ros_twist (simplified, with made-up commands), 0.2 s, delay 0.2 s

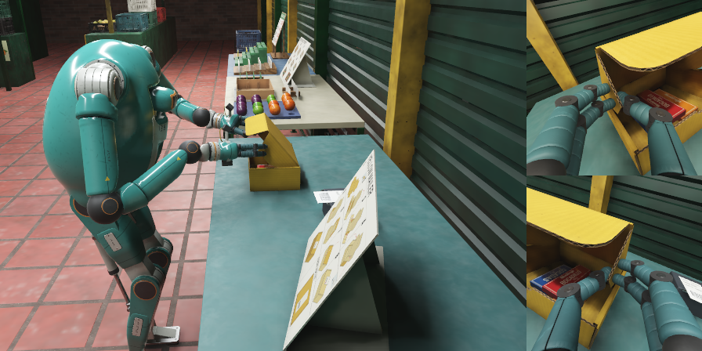R 472 -98 921, 92 36 -12, 38 -87 32, 1, tips 0 -10 146, 12 12 147, -12 4 146. L 469 137 920, 93 -35 -12, -37 -87 -32, 2, tips 0 10 145, 12 -13 147, -12 -5 146. Base. Camera 454 -1526 1410, 1 93 -37, 100 -2 -1

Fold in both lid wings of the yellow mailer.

right_twist: {linear: {x: 0.000, y: 0.000, z: 0.000}, angular: {x: 0.00, y: 0.00, z: 0.00}}
right_gripper: {position: 0.000}
right_thumb: {thumb_x: 0.000, thumb_y: 0.000, thumb_z: 0.000}
right_index: {index_x: 0.000, index_y: 0.000, index_z: 0.000}
right_middle: {middle_x: 0.000, middle_y: 0.000, middle_z: 0.000}
left_twist: {linear: {x: 0.000, y: 0.000, z: 0.000}, angular: {x: 0.00, y: 0.00, z: 0.00}}
left_gripper: {position: 0.009}
left_thumb: {thumb_x: 0.000, thumb_y: 0.013, thumb_z: 0.001}
left_index: {index_x: 0.000, index_y: -0.015, index_z: 0.000}
left_middle: {middle_x: 0.000, middle_y: -0.014, middle_z: 0.001}
cmd_vel: {linear: {x: 0.000, y: 0.000}, angular: {z: 0.00}}
